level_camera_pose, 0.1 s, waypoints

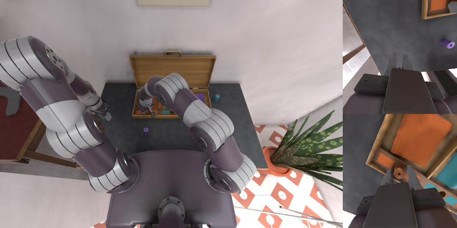R -162 722 447, -15 97 17, 74 0 67, 40. L -353 625 341, 0 100 -1, 94 0 -35, 19. Base. Head 0 60. Camera 1577, 0 87 50, 100 0 0
R460680362485597517574500567040 L412656335500600499594500465019 B500500500 E500500

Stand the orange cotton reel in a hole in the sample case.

R460676362485597517574500567046 E500499
